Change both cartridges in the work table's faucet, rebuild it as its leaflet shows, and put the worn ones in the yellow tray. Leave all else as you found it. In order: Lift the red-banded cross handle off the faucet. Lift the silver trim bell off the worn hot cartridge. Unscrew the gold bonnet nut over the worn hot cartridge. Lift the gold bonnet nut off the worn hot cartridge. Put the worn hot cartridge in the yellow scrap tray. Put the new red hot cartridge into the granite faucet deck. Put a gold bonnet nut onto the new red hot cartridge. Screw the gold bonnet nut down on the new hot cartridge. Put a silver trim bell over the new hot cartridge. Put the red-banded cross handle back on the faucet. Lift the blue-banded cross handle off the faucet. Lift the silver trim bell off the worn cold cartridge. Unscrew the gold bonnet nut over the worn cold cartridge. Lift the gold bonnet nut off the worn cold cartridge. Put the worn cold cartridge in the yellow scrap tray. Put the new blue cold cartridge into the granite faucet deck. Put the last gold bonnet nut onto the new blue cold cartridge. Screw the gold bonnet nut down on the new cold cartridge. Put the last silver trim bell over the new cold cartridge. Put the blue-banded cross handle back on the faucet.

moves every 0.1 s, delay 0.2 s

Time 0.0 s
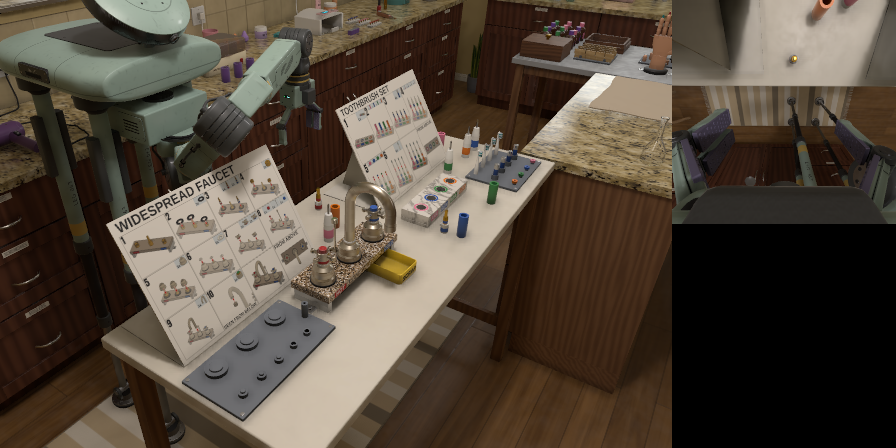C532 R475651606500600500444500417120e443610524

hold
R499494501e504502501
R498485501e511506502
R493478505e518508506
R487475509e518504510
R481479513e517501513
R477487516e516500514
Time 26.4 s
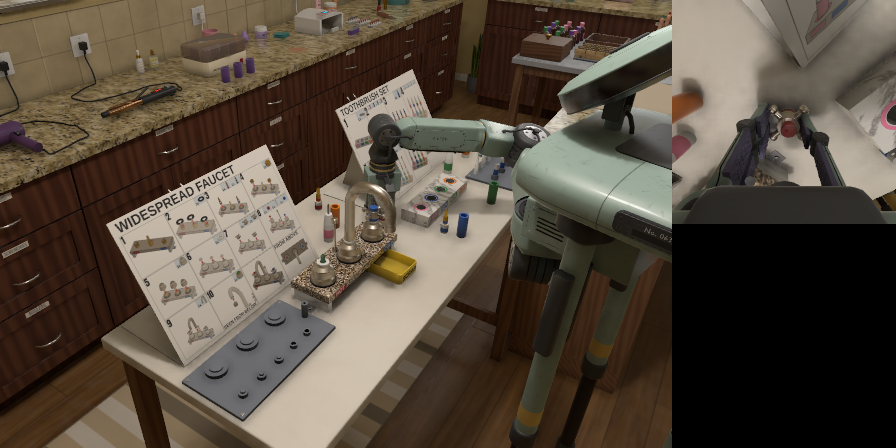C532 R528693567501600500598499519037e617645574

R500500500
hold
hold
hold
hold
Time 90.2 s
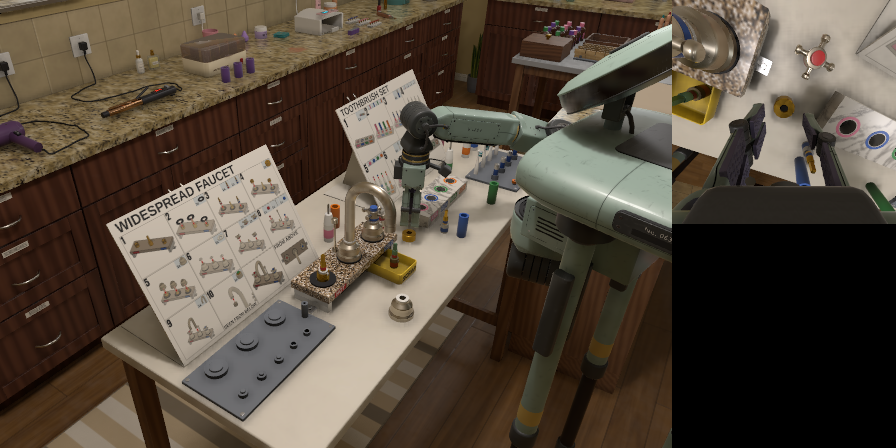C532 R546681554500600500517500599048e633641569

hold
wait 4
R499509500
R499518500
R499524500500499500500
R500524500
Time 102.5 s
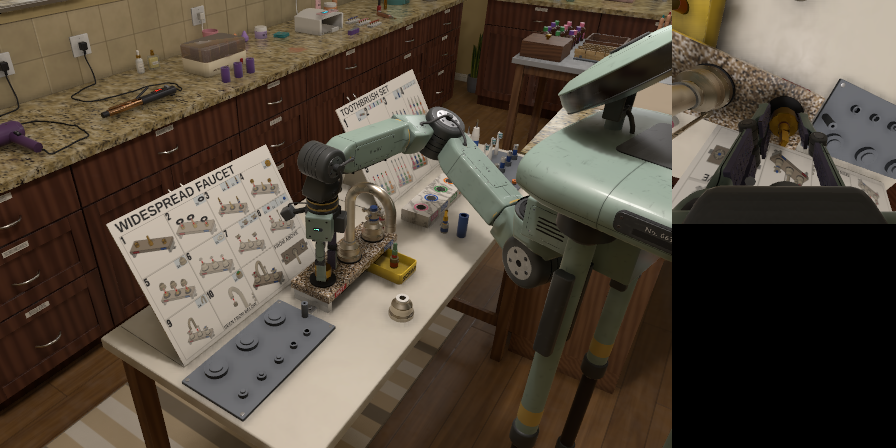C532 R493678496500600500460500408034e558628557

R498501499500553500500e499501500
R498501499500553501500e500499500
R498501500500554500500e499501500
R498501500500554500500e501495498
R498501500500549500500
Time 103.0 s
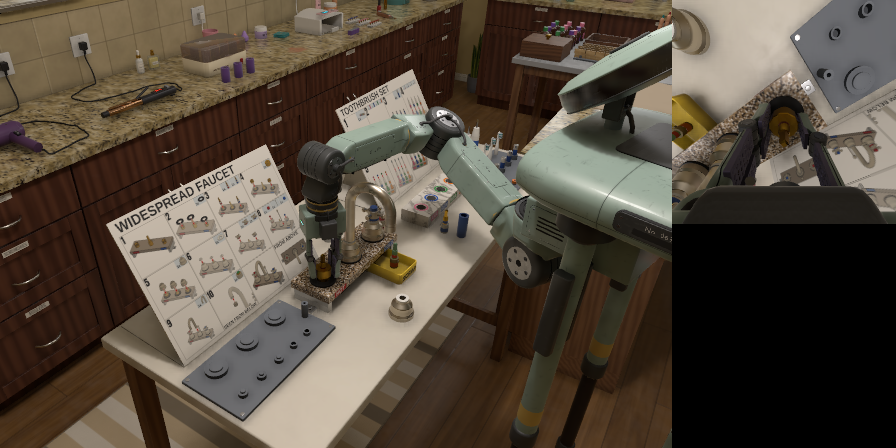C532 R493678496500600500401500487034e558628557

R498501500500532500500
hold
hold
R499501500
R500500500500500500500
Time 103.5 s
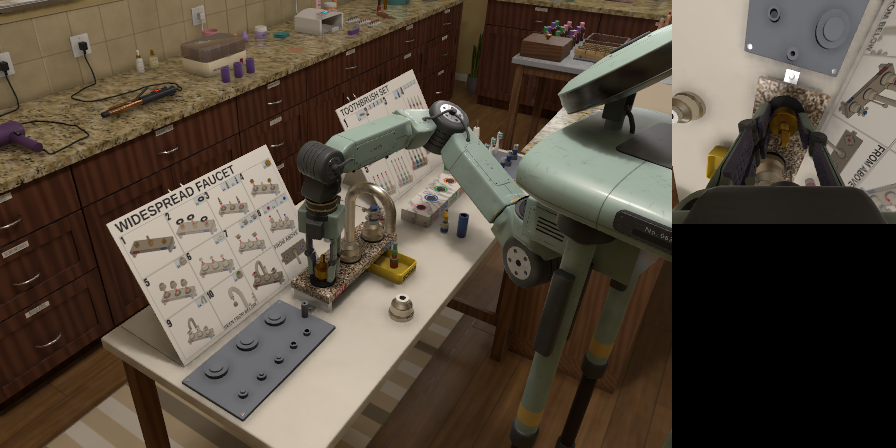C532 R493678496500600500406500534034e560624556

hold
hold
hold
R500500500500500500510
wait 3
R499500500500498500500
R499500500500482500500
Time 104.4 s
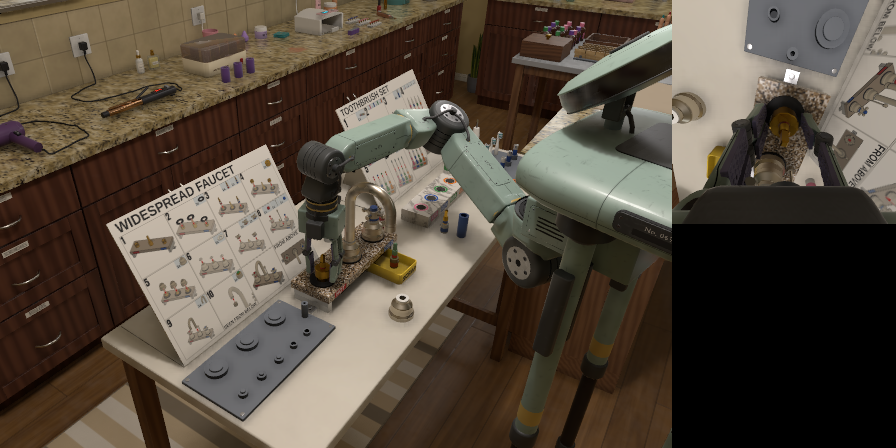C532 R493678496500600500406500534044e560624556

R499501500500462500500
R500501500500451500500
R500501500500448500500e491522505
R500500500500449500500
R500500500500449500500
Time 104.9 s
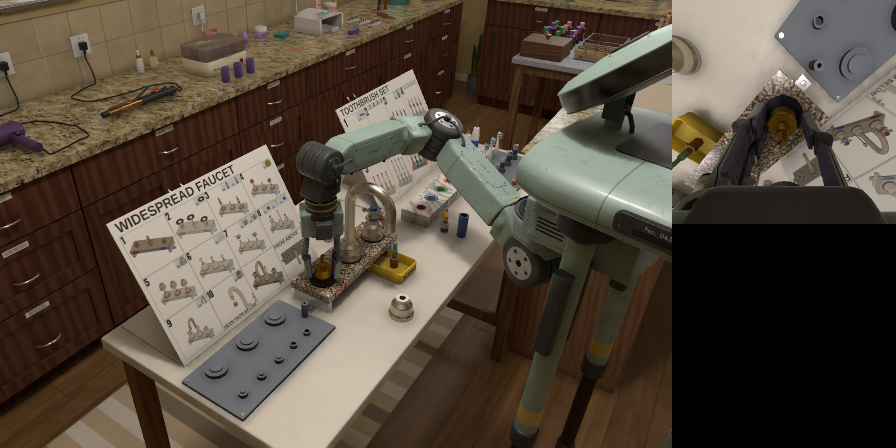C532 R492678496500600500403500476044e558629558

R500500500500448500500
R500500500500449500500e499504501
R500501500500448500500
R501500500500448500500e501498500
R500500500500448500500e501498500
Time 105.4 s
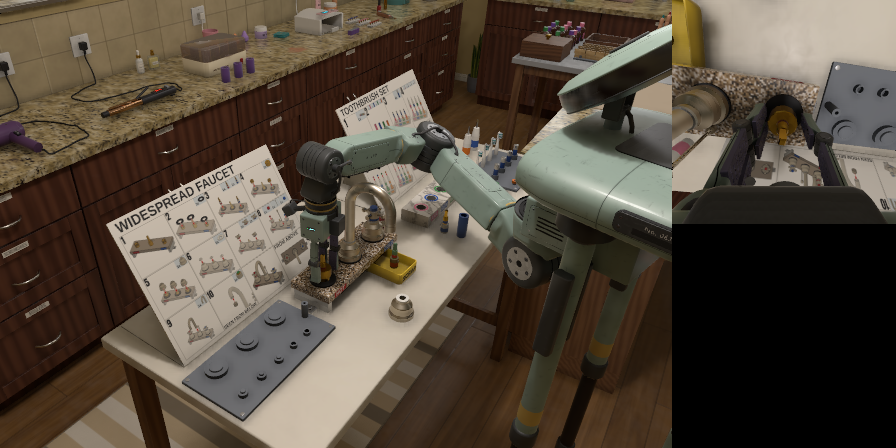C532 R492678496500600500474500403044e554638559

R500500501500448501500e501499500
R500500500500447500500e501499500
R500500500500449500500
R500500500500448500500e501498500
R500500500500447500500
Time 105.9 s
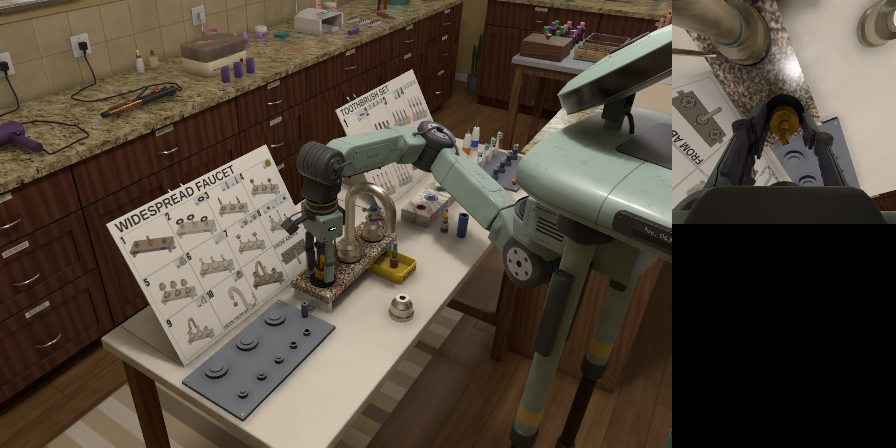C532 R493678496500600500558500419044e554637559

R500499500500449500500e501497500
R500501500500449500500e501498500
R500500500500450500500e500500500
R500500500500448500500e501499500
R500500500500449500500
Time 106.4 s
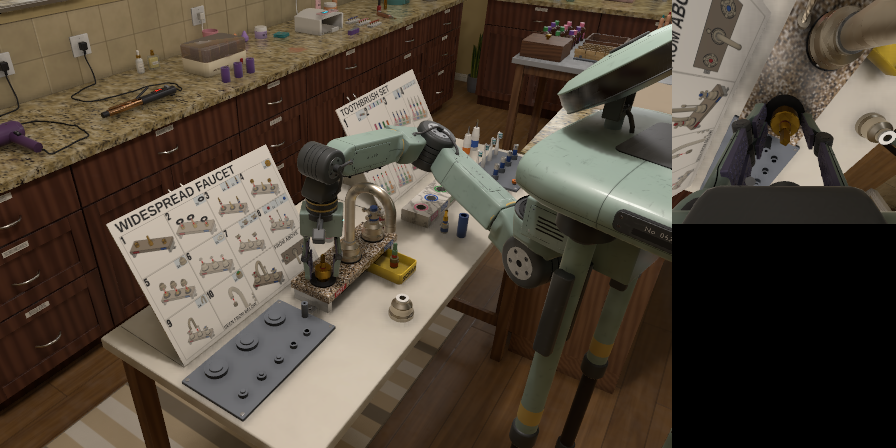C532 R493678496500600500599500514044e554637559

R501500500500448500500e501498500
R500500500500449500500
R500500500500450500500e501498500
R500501500500466500500e504491499
R500500501500487500500
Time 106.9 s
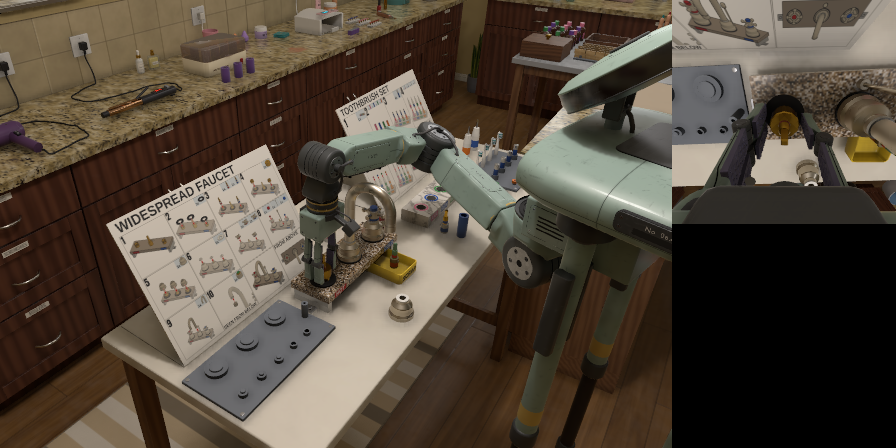C532 R493678496500600500552500585044e554638559

hold
hold
R500500500500501500480
hold
hold
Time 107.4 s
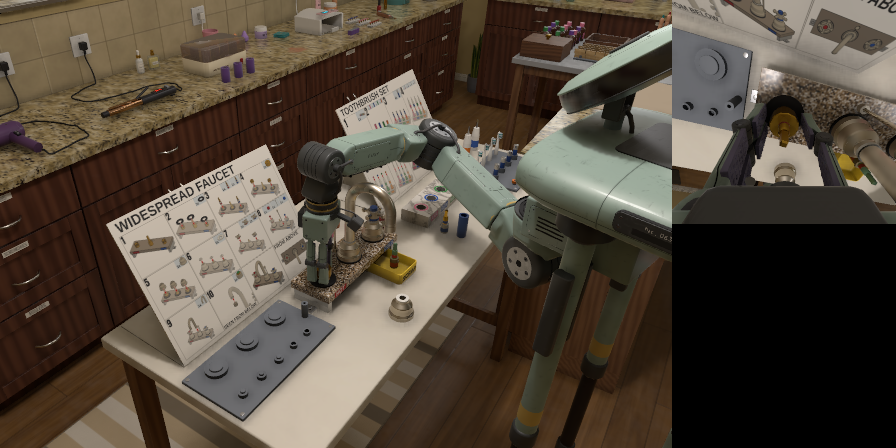C532 R493678496500600500533500594044e555636559

hold
hold
hold
R500500500500501500500
R500500500500517500500
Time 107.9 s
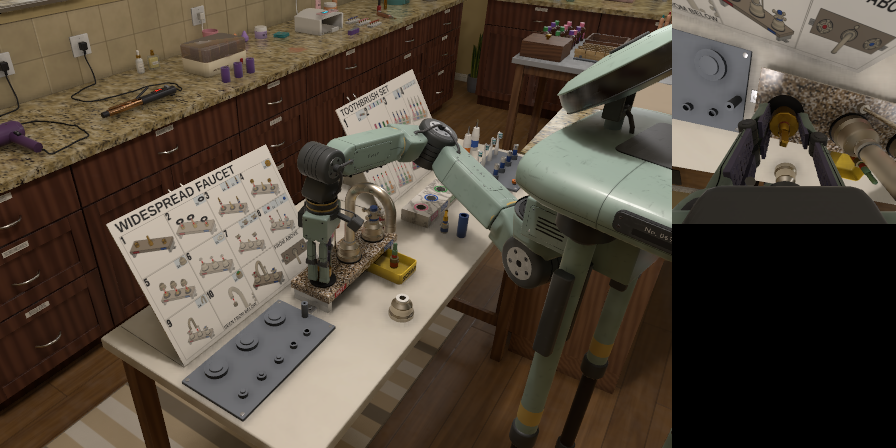C532 R493678496500600500534500594034e555636559

R500500500500538500500
R500500499500549500500
R500500499500552500500
R500500499500551500500e502493498
R500500499500551500500e500498499
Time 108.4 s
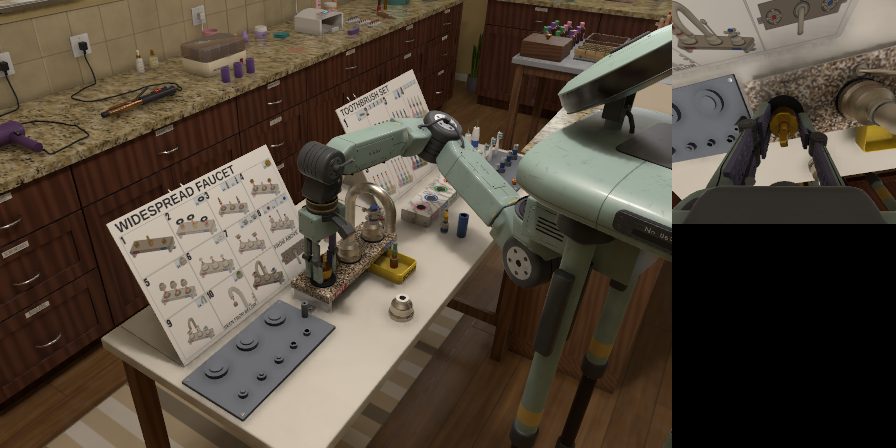C532 R493678496500600500580500560034e557631558

R499500499500551500500e498502500
R499500499500553500500e499499499
R499500499500552500500e498502500
R499500499500551500500e499500499
R499500499500551500500e498503500
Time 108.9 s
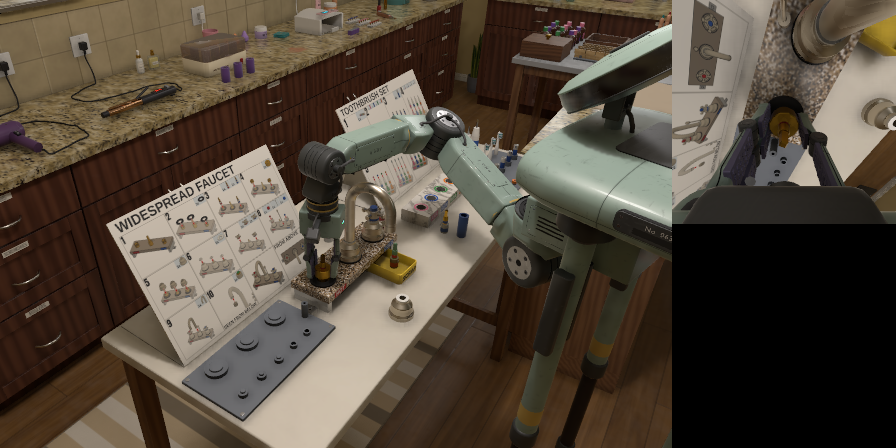C532 R493678496500600500591500458034e558629558

R499500499500552500500
R499500499500552500500e499499499
R499500499500551500500e499501500
R498500500500551500500e498503500
R498500500500551500500e500500500
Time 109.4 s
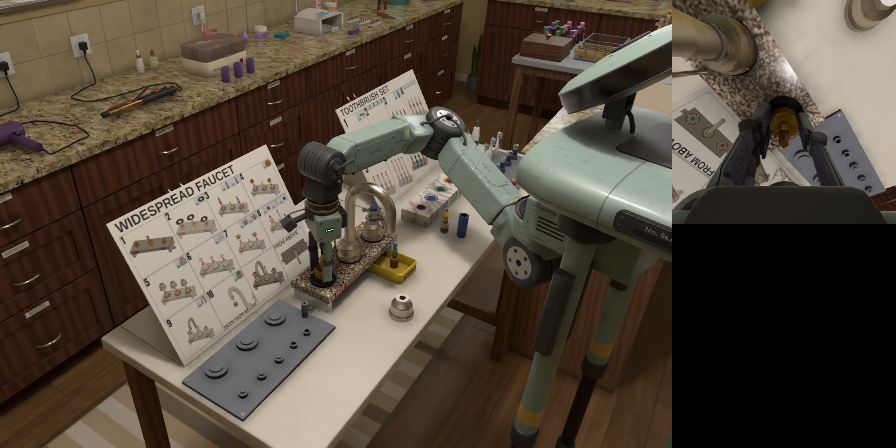C532 R493678496500600500525500403034e558628558

R498500500500551500500e499502500
R498500500500552500500e500500500
R499500500500552500500e499503501
R499500500500553500500e500500500
R499500500500552500500e498503500
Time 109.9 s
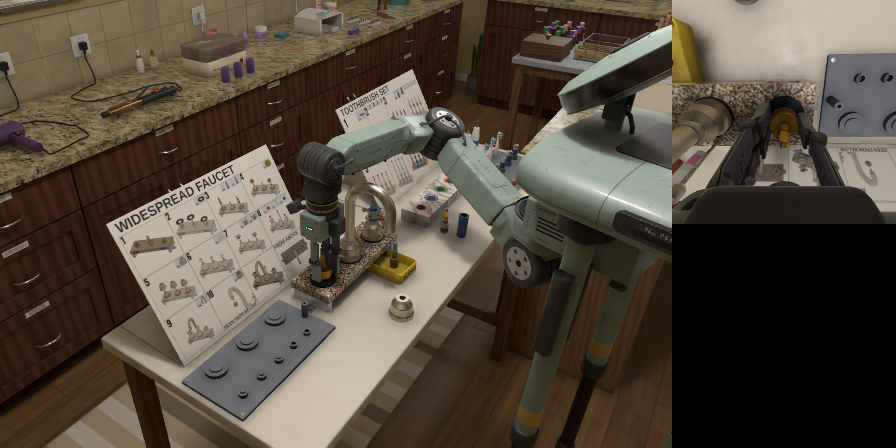C532 R493679496500600500427500431034e558629558

R499500500500553500500e499500500
R499500500500552500500
R499500500500551500500e505487496
R499500501500535500500e502496498
R499500501500514500500
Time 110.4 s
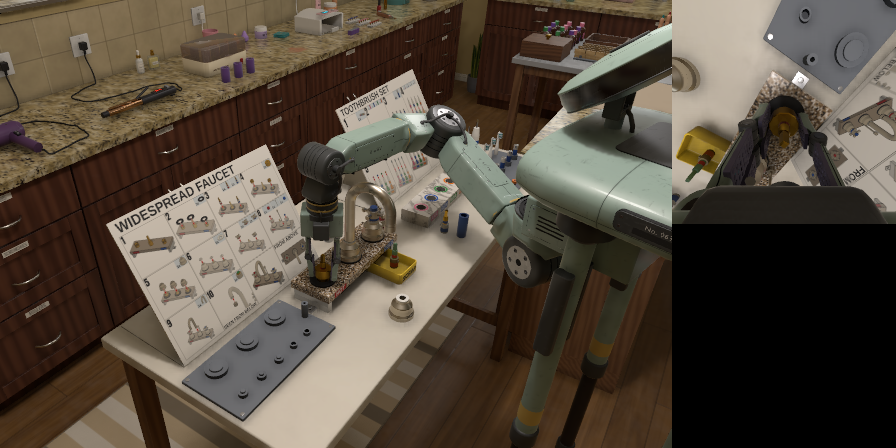C532 R493679496500600500402500522034e559626557

hold
hold
R499500500500500500510
hold
hold
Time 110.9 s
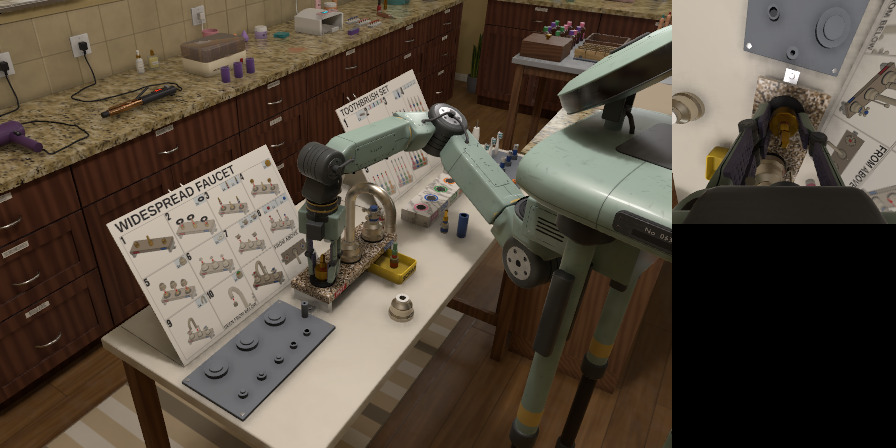C532 R493679496500600500406500534034e559626557

hold
hold
hold
R501500500500491500500
R501500500500471500500
R500500500500455500500
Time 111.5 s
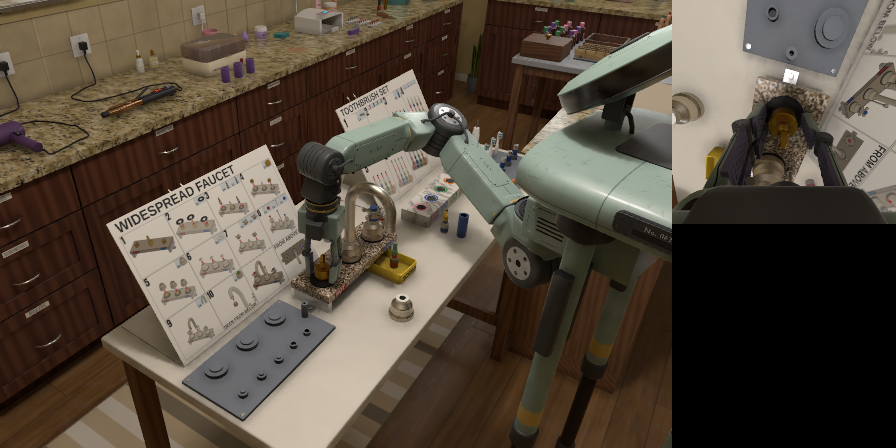C532 R492679496500600500406500534044e559626557

R499500500500449500500e490521504
R500500500500449500500
R500500500500449500500
R500500500500449500500e496509501
R500500500500449500500e499502500
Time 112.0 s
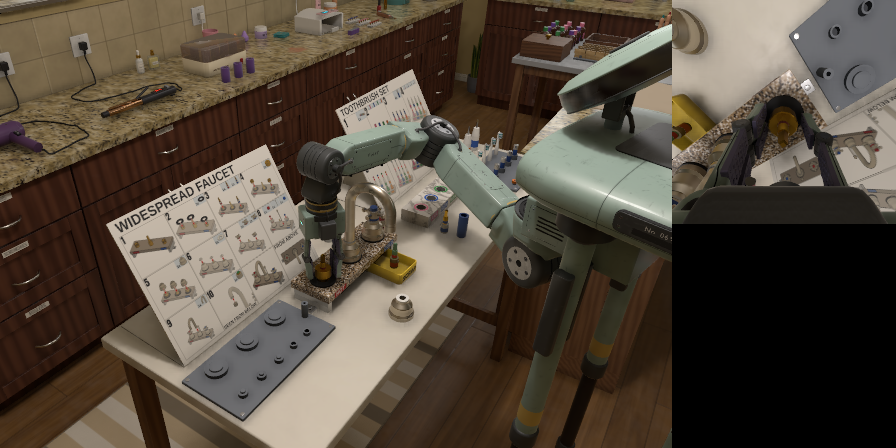C532 R493678496500600500414500449044e555636559

R500500500500449501500e499502500
R500500500500449500500e501498500
R500500500500448500500
R500500500500449500500e501498500
R500501500500449500500
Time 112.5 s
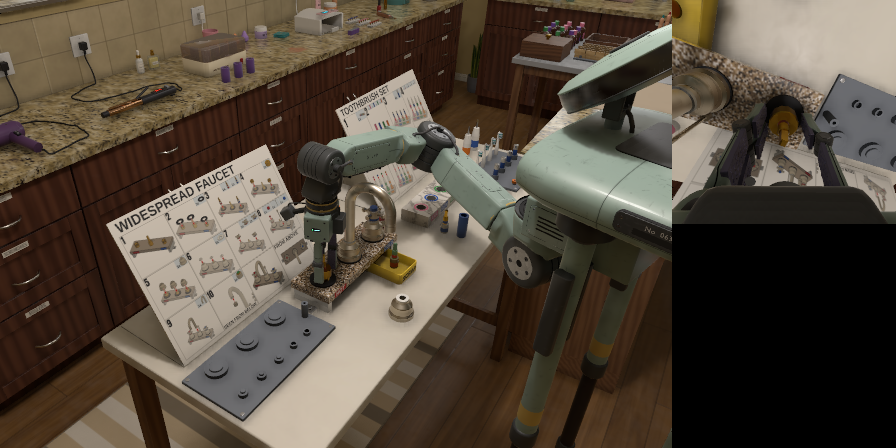C532 R493678496500600500494500400044e554638559

R500500500500448500500e501498500
R500500500500448500500e502497500
R500499500500450500500e500501500
R500500500500448500500e501499500
R500501500500449500500
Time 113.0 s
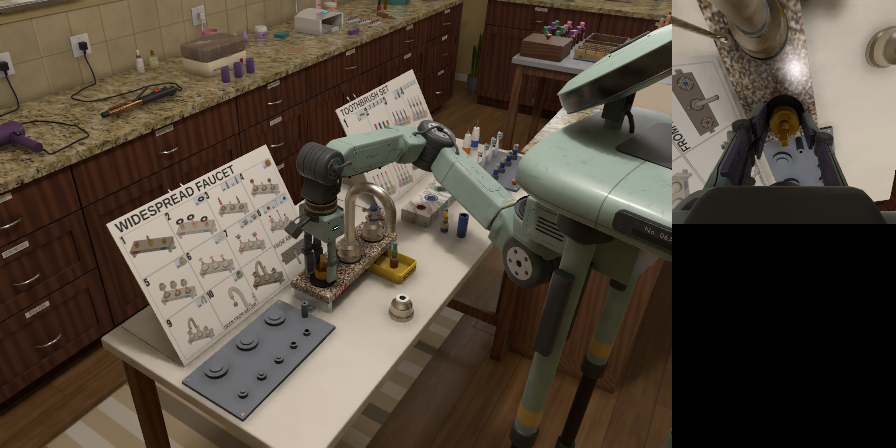C532 R493679496500600500573500432044e555637559

R500500500500448500500e501498500
R500500500499448500500e501500501
R500499500500448500500e500499500
R500500500500449500500e500499500
R500500500500448500500e500501500
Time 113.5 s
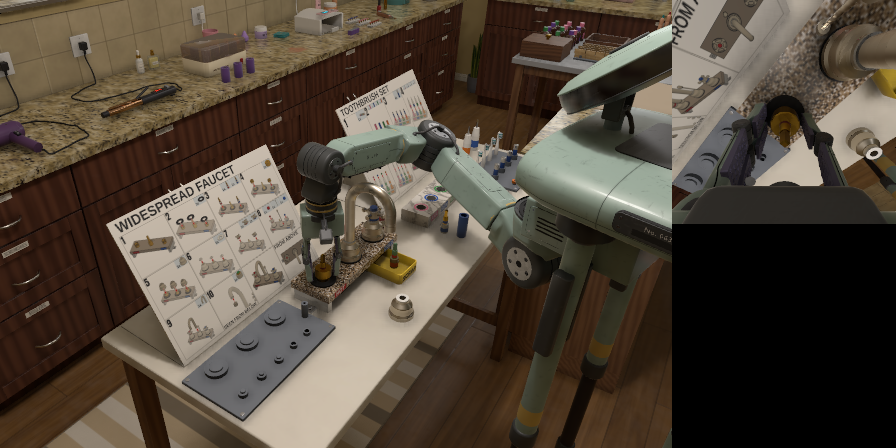C532 R493678496500600500597500523044e555637559

R500500500500448500500e501498500
R500500500500456500500
R500500500500476500500
hold
hold
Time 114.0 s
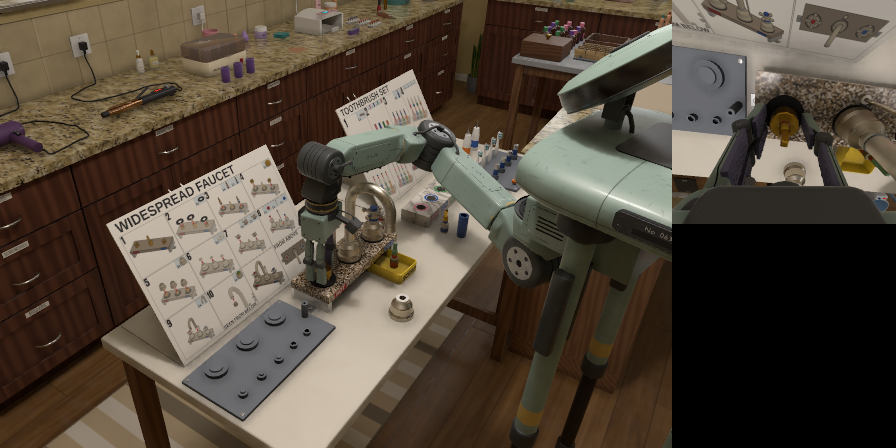C532 R493678496500600500539500592044e555637559

hold
R500500500500500500480
hold
hold
hold
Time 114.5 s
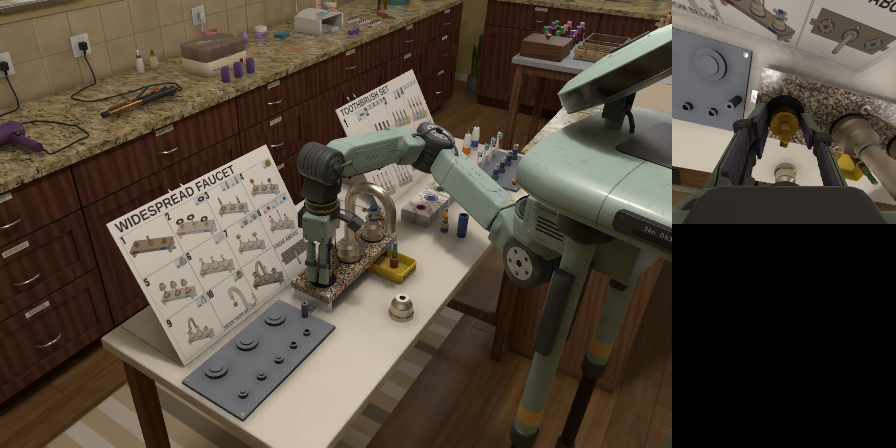C532 R493679496500600500533500594036e554638559

hold
hold
R500500500500509500500
R500500500500529500500
R500500500500545500500
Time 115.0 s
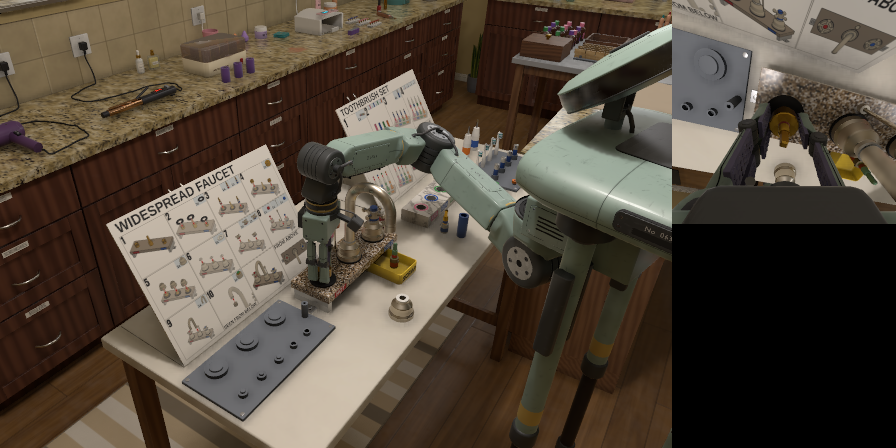C532 R493679496500600500535500594034e554638559

R500500499500550500500e508479496
R500500499500551500500
R500500499500551500500e503493498
R500500499500552500500e501497499
R499500499500551500500e500498499
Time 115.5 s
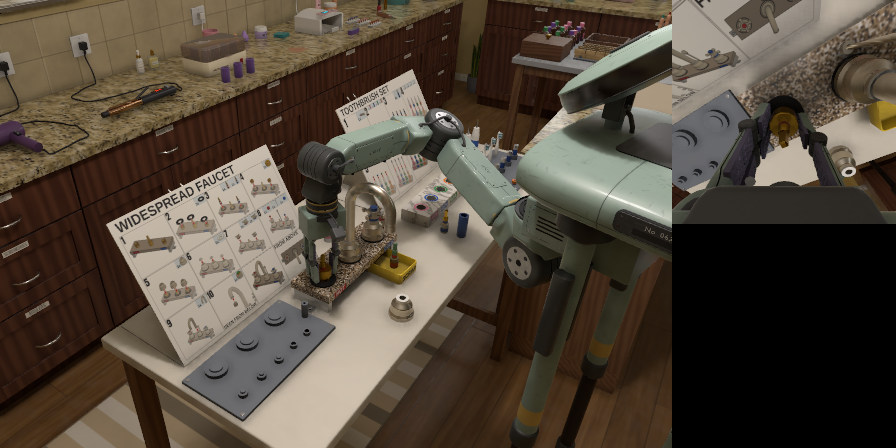C532 R493679496500600500597500525034e558630558

R499500499500551500500e499499499
R499500499500552500500e499501500
R499500499500551500500e499500500
R499500499500551500500e498502500
R499500499500552500500e498501499
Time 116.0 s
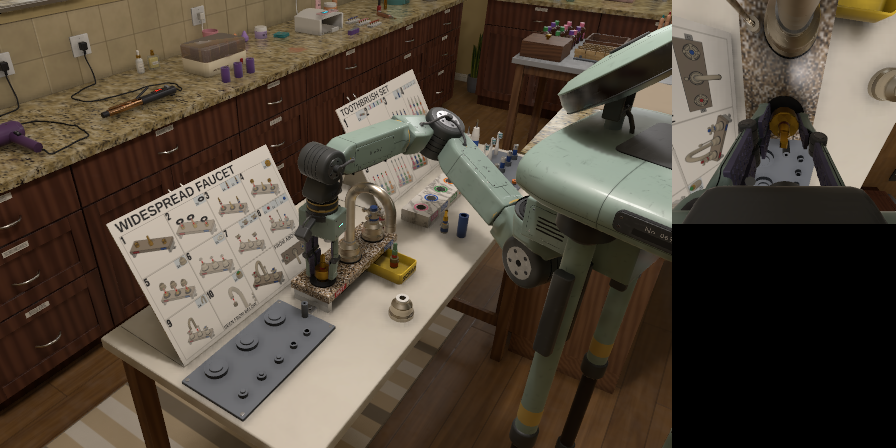C532 R493679496500600500581500441034e558629558

R499500499500551500500e498502499
R499500499500551500500e498501499
R498500500500552500500e500496498
R498500500500552500500e499499499
R498500500500552500500e499500499
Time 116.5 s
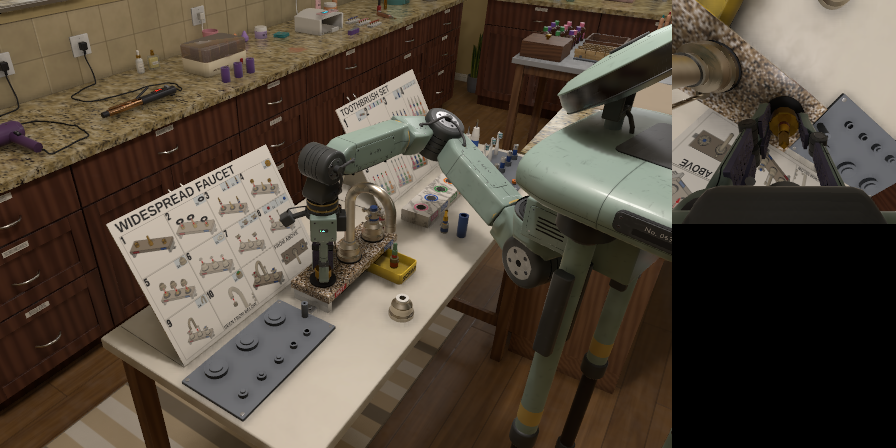C532 R493679496500600500486500401034e558629558

R498500500500551500500e498502500
R499500500500551500500e499501500
R499500500500551500500e498502500
R499500500500552500500e499500499
R499500500500552500500e498503500
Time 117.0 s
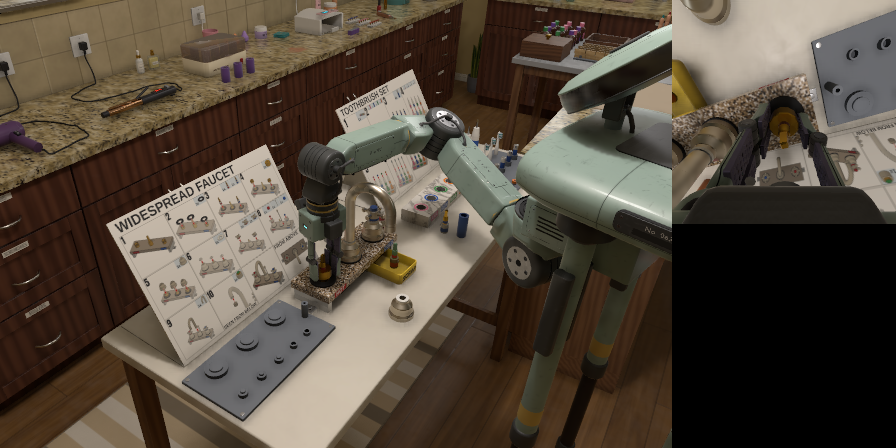C532 R493679496500600500410500456034e558629558

R499500500500552500500
R499500500500543500500
R499500500500524500500
hold
hold
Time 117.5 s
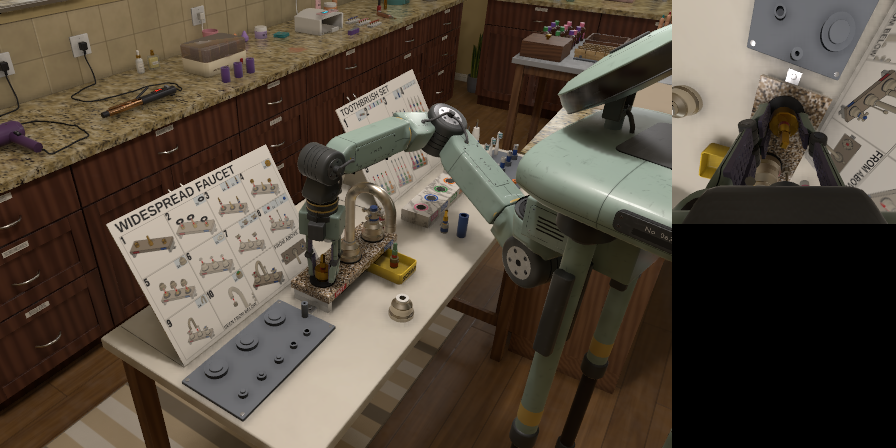C532 R493679496500600500406500533034e560626557

R499500500500500500510
hold
hold
hold
R501500501500498500500e498504501
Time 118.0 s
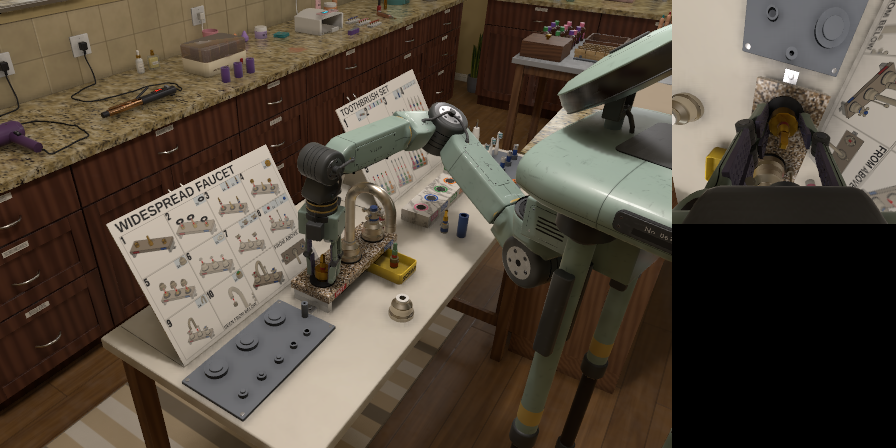C532 R492679496500600500406500534042e560626557

R501500501500481500500e496511503
R500500500500460500500
R500500500500450500500
R500500500500447500500
R500501500500447500500e490521502
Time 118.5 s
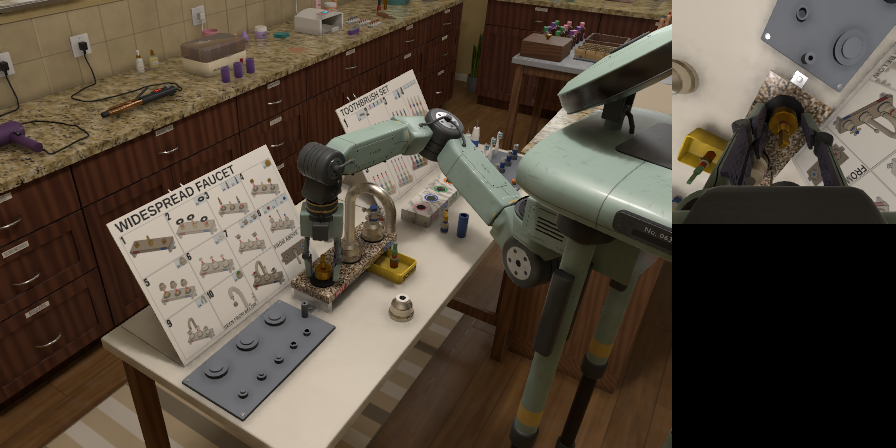C532 R493679496500600500400500496044e558630558

R500500500500447500500
R500500500500446500500e498504500
R500500500500447500500
R500500500500447500500e500497499
R499501500500447500500e500499500
